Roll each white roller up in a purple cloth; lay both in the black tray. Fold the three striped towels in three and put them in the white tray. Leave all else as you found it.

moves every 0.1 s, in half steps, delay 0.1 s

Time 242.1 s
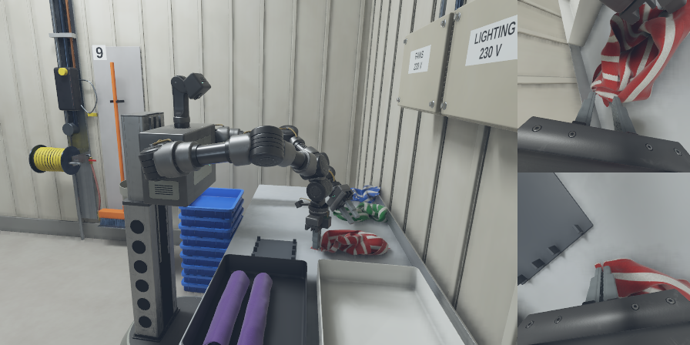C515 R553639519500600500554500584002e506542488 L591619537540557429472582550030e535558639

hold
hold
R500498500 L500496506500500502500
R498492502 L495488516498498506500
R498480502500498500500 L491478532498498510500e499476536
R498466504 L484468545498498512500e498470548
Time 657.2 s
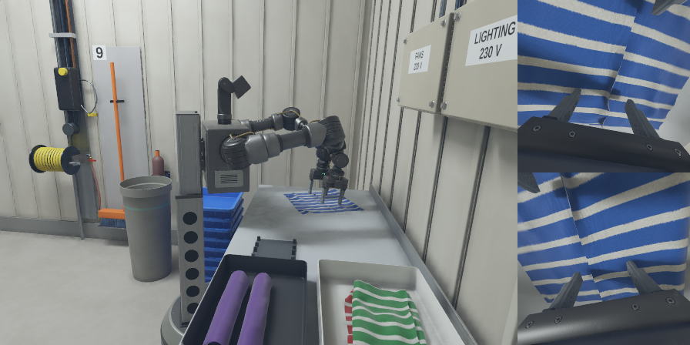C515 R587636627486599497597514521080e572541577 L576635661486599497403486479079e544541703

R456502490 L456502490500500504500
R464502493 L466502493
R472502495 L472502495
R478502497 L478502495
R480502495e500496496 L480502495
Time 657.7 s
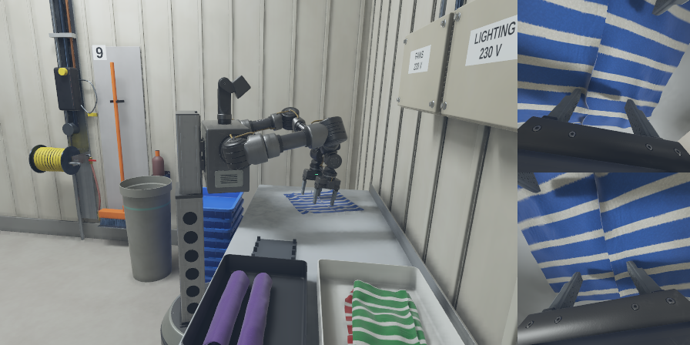C515 R578636625485599497597515521080e572542573 L568636659485599497404484479079e543542706

R482502495 L482502495
R484502497 L484502495
R484502497 L486502498
R486502498 L486502498
R488502496 L486502498
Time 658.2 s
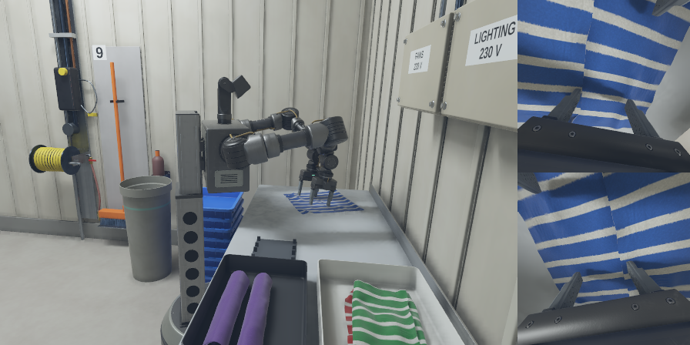C515 R574637625485599497597515521080e573541572 L564636659485599497404484478079e543542708

R490500498 L488500498
R490494498 L492492498e498490498
R492484498500500498500 L492484498500500498500e496482498
R494474498 L492474498500500496500
R494466498500500496500 L494470500500500496500
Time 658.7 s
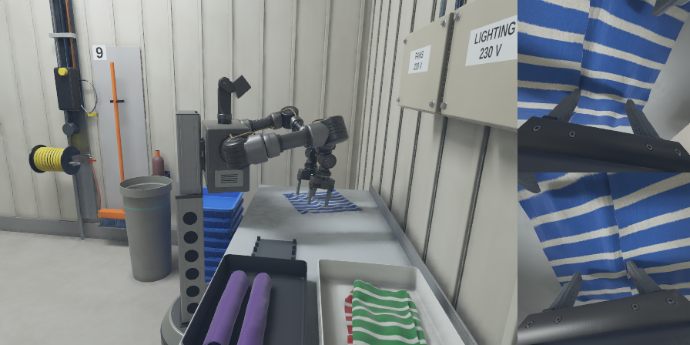C515 R572634624486599497597514520080e572539570 L562634658486599497403486479079e542539709

R494468500 L496470500502500496500
R496478500502500496500 L498478500
R498488500 L498488500
R500496500500500500500
hold
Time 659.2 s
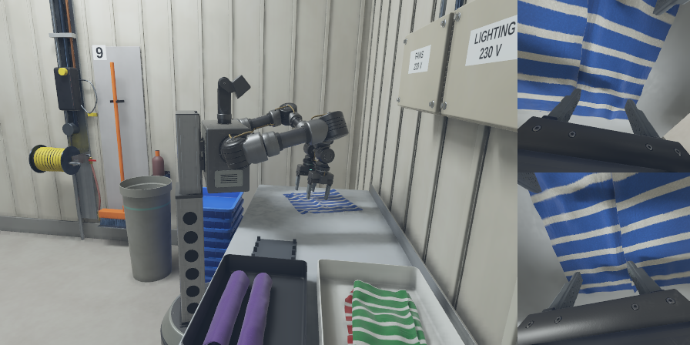C515 R571629624489599498597512521080e572536569 L561629658488599498403488478079e541536709

R500500500 L500500500
hold
hold
hold
hold
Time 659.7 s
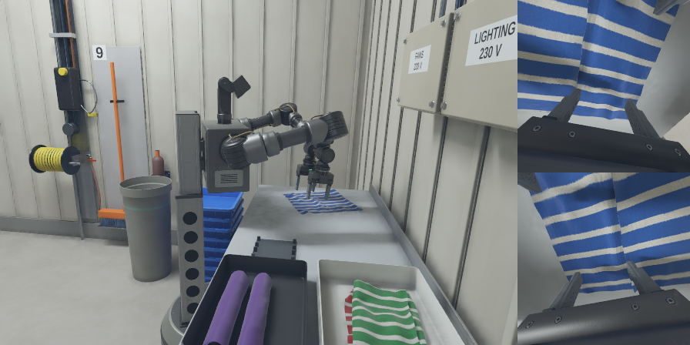C515 R571629624488599498597512521080e572536569 L561629658488599498403487478079e541536709

R500498500
hold
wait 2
R492500492500500498460 L490498506500500498460
R485498481500500496460 L480498511500500496460
R479496473502498494460 L473496515500500494460
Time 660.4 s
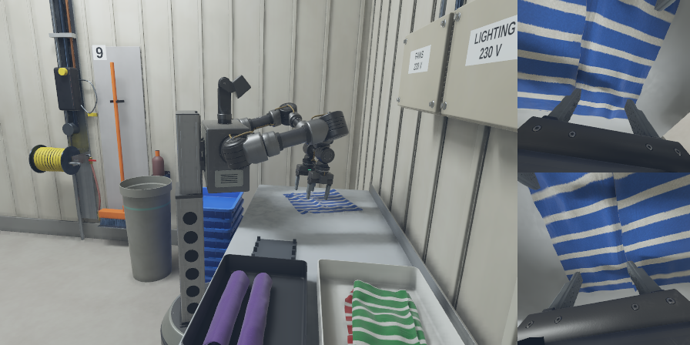C515 R570629622490599498597511521066e572535567 L559629659489599498403489478064e541535711

R475494469502498494471 L467494515500500494474
R473494465500500494500 L465494517502500494500
R471496463500500494500e497486464 L461496519502500494500
R469496461502500494500e495486464 L461496521502500494500
R469494461502500494500 L461494523500500494500
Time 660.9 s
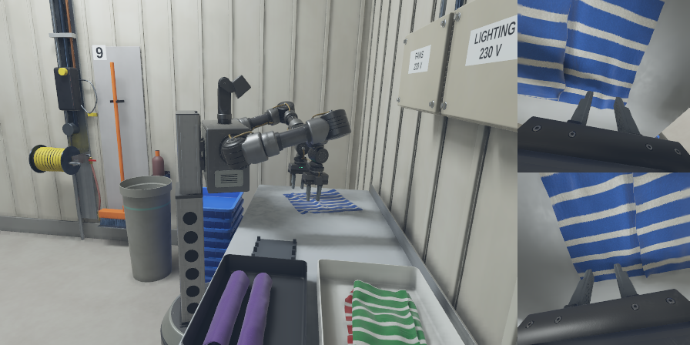C515 R563628613495600500598505521037e571533558 L550628663495600499403495478038e538533718

R471494463500500494500 L463494521500500494500
R473496465500500494500 L465496519502500494500
R477496471 L469496515502500496500
R483496477500500498500 L476496511502500496500
R490498488500500498500 L486498508
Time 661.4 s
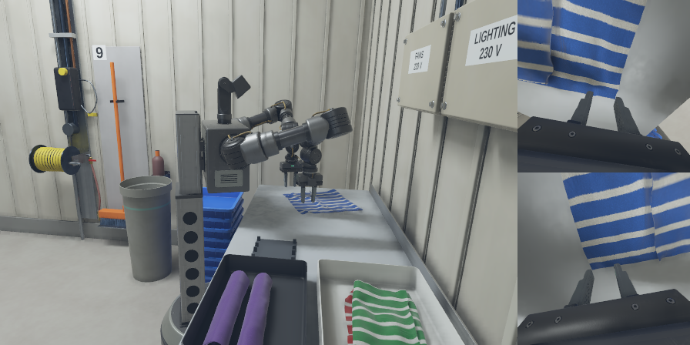C515 R557626605500600500598500521037e570531551 L542626668500600500402500478038e535532723

hold
hold
R500500500
hold
R498508500 L498508500
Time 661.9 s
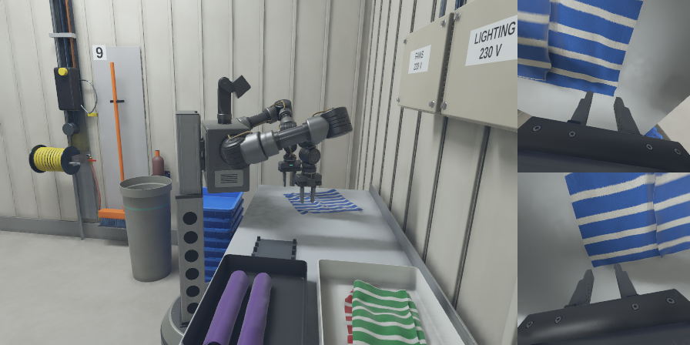C515 R556626604500600500598500521037e570531551 L541626668500600500402500478038e535531723

R494522500 L496522502e506514498
R494536500 L494536504e508522498
R494544502 L494544504e510530498
R494540502 L494540502
R496530500 L496530500
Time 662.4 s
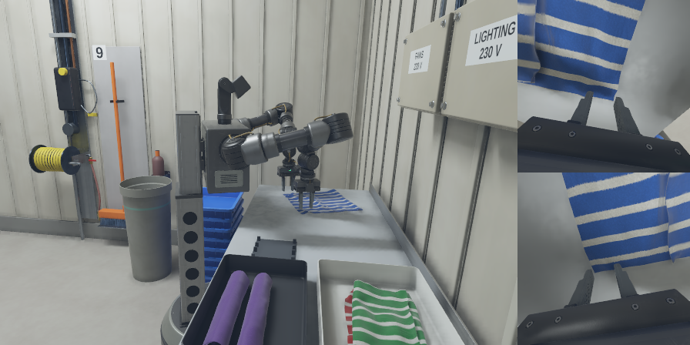C515 R555635604500600500598500521037e572537553 L540635669500600500402500478038e537537722

R498522500 L498522500
R500518500 L498518500
R500514500 L500512500
R500510500 L500508500
L500506500
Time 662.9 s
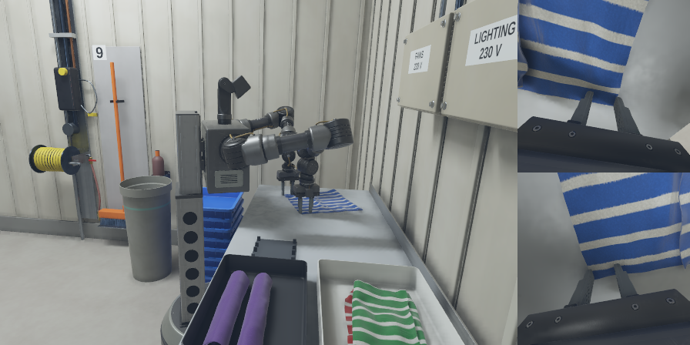C515 R555639604500600500598500521037e573541554 L540639669500600500402500478038e538541722

hold
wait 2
R500504500500500500497 L500506500500500500497
hold
L500506500500500500497
R500504500500500500497
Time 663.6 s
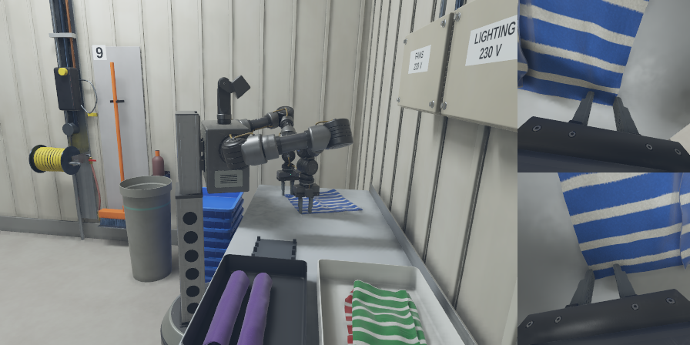C515 R555639604501600500598499521035e573541554 L540639669500600500402500478034e538541722

L500506500500500502497
R500504500500500500497
L500506502500500500497
R502504498500500500497
L500506500500500500497
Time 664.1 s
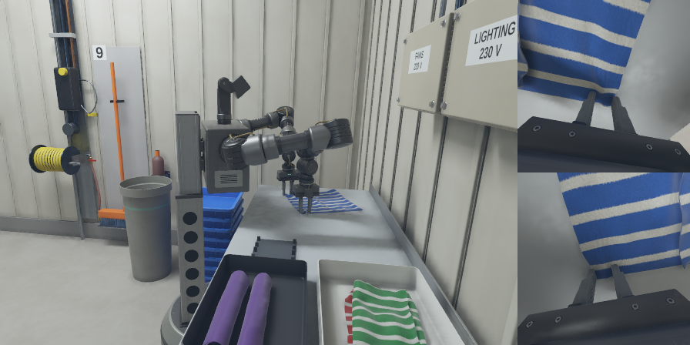C515 R555639604501600500598499521027e573541554 L540639669500600500402500478029e538541722

R500504500500500502497
R500504500 L500506500500500502497
R500504500500500500497
L500506502500500500497
R500504500500500500497
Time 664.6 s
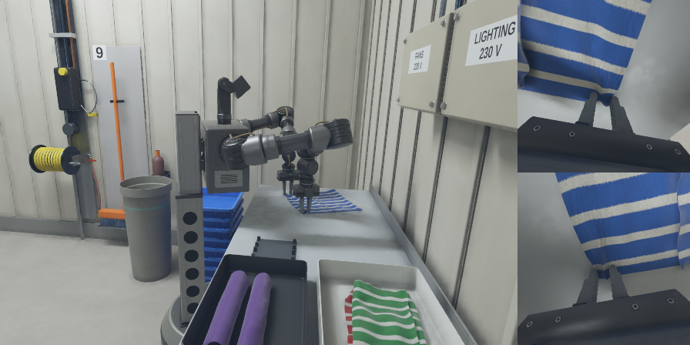C515 R555639604501600500598499522021e573541554 L540639669500600500402500478022e538541722

L498506502500500500497
R502504500500502500497
L500506500500500502497
R500504500500500500497
L500506500500500500497
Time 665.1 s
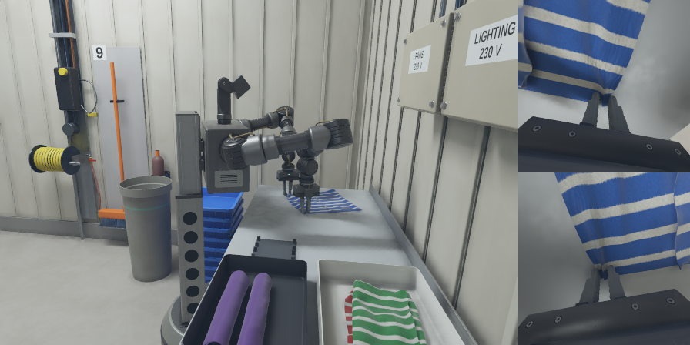C515 R555639605501600501598499521013e573541554 L540639669500600500402500478017e538541722

R500504498500500502497
L498506502500502500497
R500504500500500500497
L500506502500500502497
R500504500500500500497
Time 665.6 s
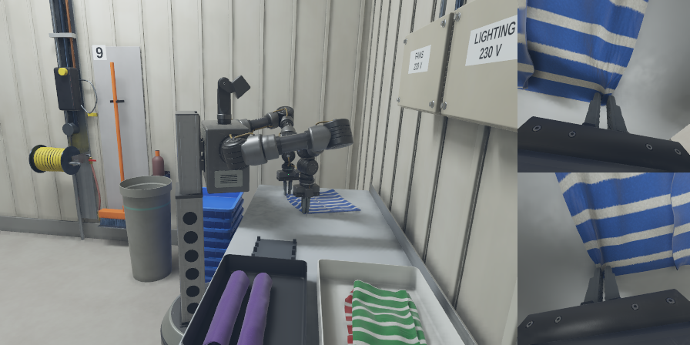C515 R555639604501600501598499521005e573541554 L540639669501600500402501479009e538541722

L500506500500500500497
L500506500500500500500
hold
hold
R500504498500500502507
hold
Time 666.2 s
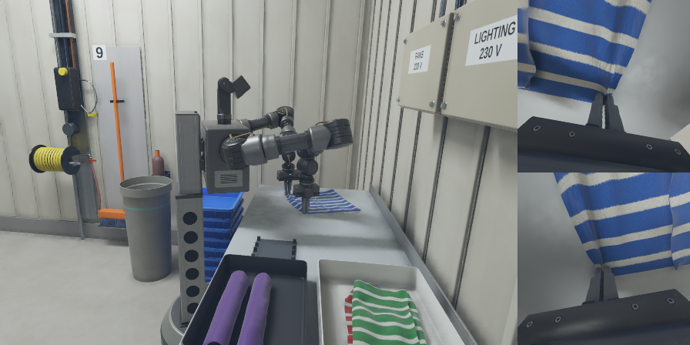C515 R555639604501600501598499521003e573541554 L540639669500600500402500478006e538541722

hold
hold
R500504500498500500500
hold
hold
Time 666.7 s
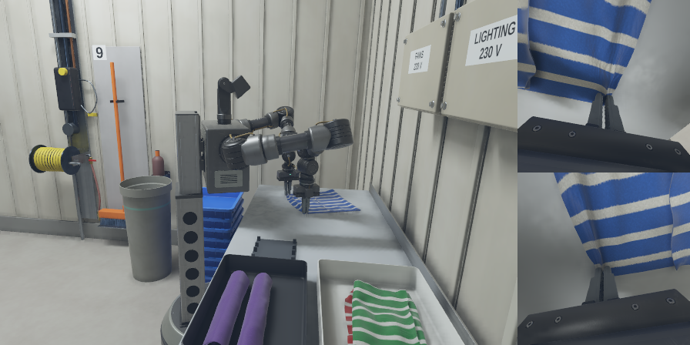C515 R555639605500600500598500521003e573541554 L540639669500600500402500478006e538541722

R500504498500500500490
hold
hold
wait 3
L498504500
hold
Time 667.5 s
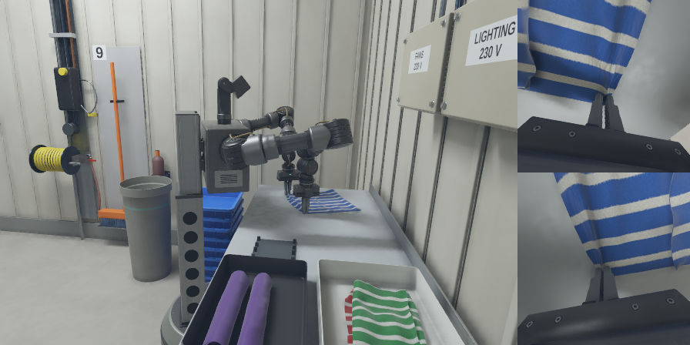C515 R555639604501600500598499521002e573541554 L540639669500600500402500478006e538541722

L500504502500500500490
hold
hold
L500504500
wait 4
R500498500 L500498500
R500490500 L502490500
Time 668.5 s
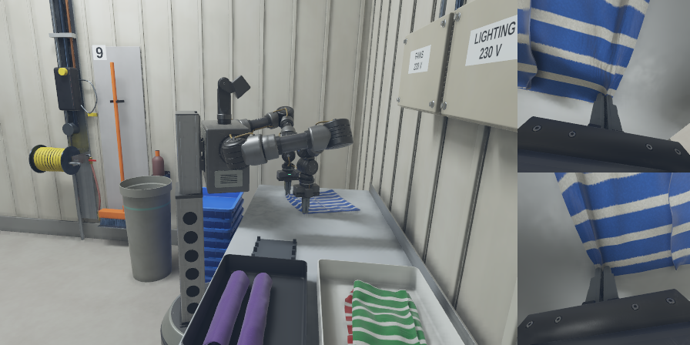C515 R555639604501600500598499521002e573541554 L540639669500600500402500478002e538541722

R502478500 L504478500
R502468500e492468496 L506468500
R502462502 L506464500
R504462502 L508464500
R508464502 L510466502
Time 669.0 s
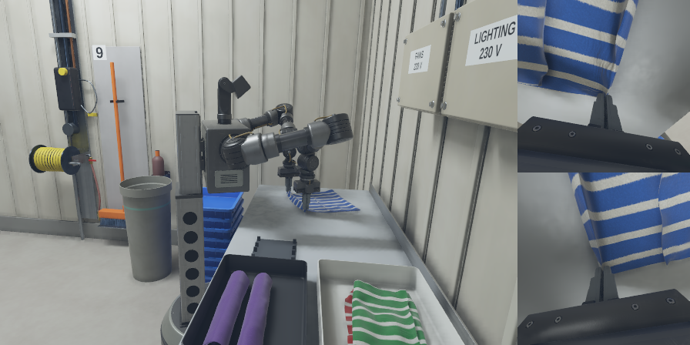C515 R555632605501600500598499521002e572534553 L541632669500600500402500478002e536535723

R512466504 L514466502500500502500
R516466505500500502500 L518466503
R520466505 L520466505500500502500
R524468505500500502500 L522468505e488472506
R526470505500500502500 L526470505500500502500
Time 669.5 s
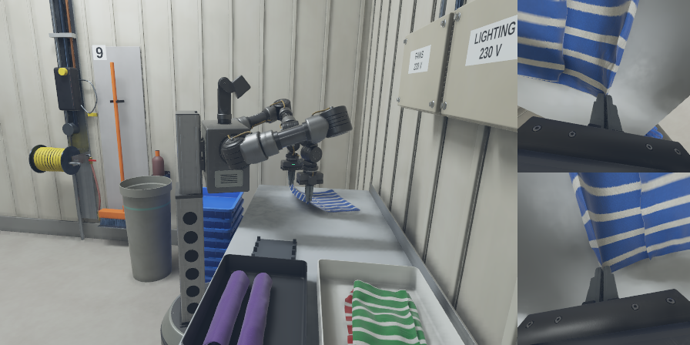C515 R559623606499600500598500521002e569528550 L545623670499600500402499478002e533529724

R528472505 L528472505500500502500
R528476505500500502500 L528474507500500502500
R532476507498500504500 L530476507498500502500
R534478507 L534478507498500504500
R536482507500500502500 L536482507500500504500
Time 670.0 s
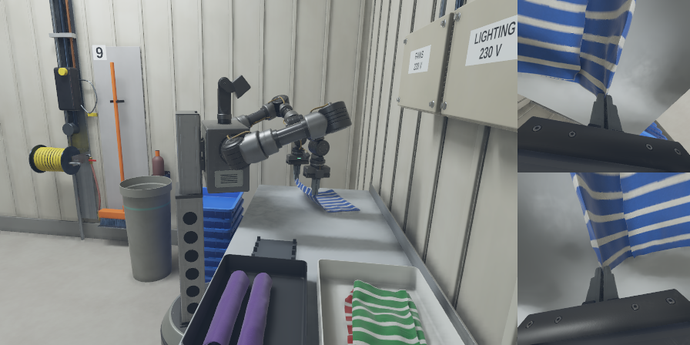C515 R567616607497600500598503521002e568525550 L553616671497600499402497479002e531525725

R536486507500500502500e496488508 L536486507
R538492505500500504500 L538492507500500502500
R538494507 L538496507500500504500
R540496509498500504500 L540498509
R540498509 L540498509500500502500
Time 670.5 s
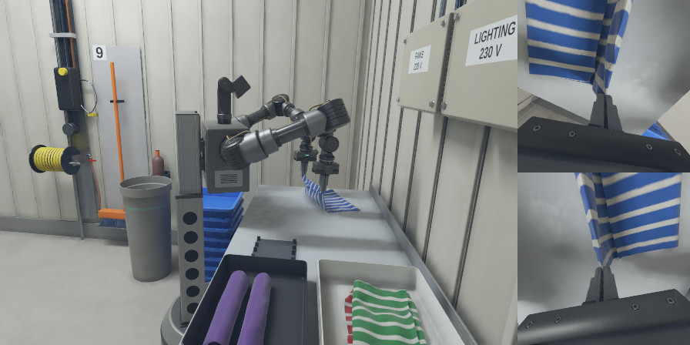C515 R576613609494600499598506521002e568524553 L562614673493600499403493479002e533525721

R540498509500500502500 L540498509498500502500
R540500509500500502500 L540500507
R540504507 L540502507500500502500e509500476
R538508507500500502500 L540508509
R538514507 L538514507500500502500
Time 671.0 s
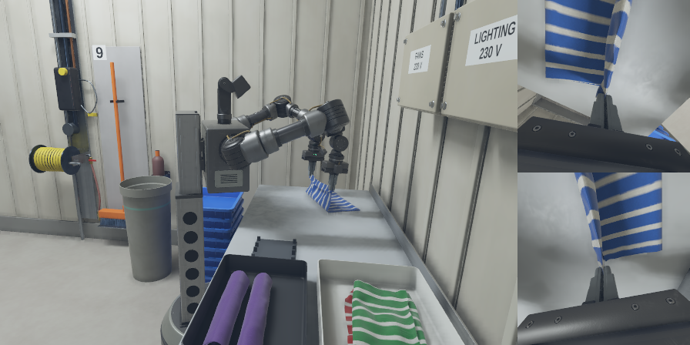C515 R587614612491600499597509521002e569526559 L573614676491600498403491479002e535526716

R538520507500500502500 L536520507
R536522509 L534522507
R532524507 L532524507500500500500
R528524507 L530524505
R526524505 L526524505
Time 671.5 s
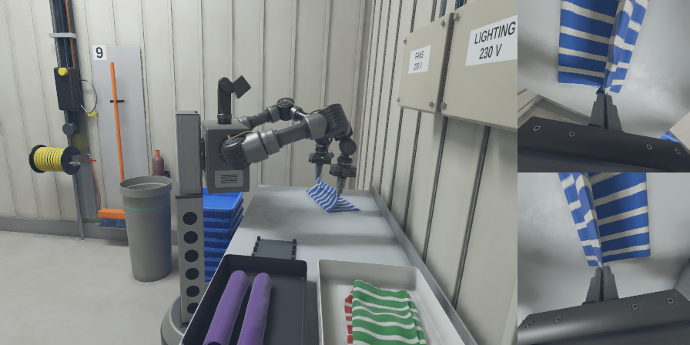C515 R596619614490599498597510521002e570531565 L582619678490599497403490479002e539531711

R524524505 L524524505
R522524505 L522524505
R518526505 L518528505
R516528503 L518528505
R516530503 L516528503
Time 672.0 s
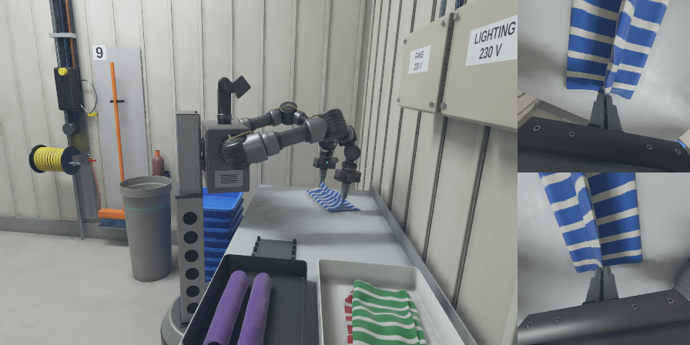C515 R601626615490599498597510521002e572536570 L587626679490599498403490479002e542536708

R516530503 L516530503
R512528502 L512528502
R510520502 L508522502
R504512502 L504512502
hold
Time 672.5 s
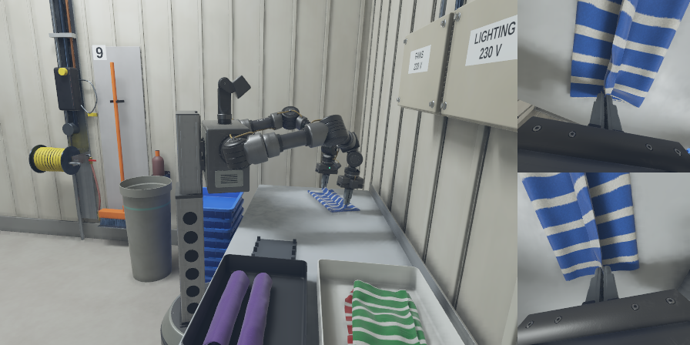C515 R605632615490599498597510521002e572541573 L590632680490599498403490479002e544541706

hold
hold
hold
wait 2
R500500500500500500510 L500498500500500502511
hold
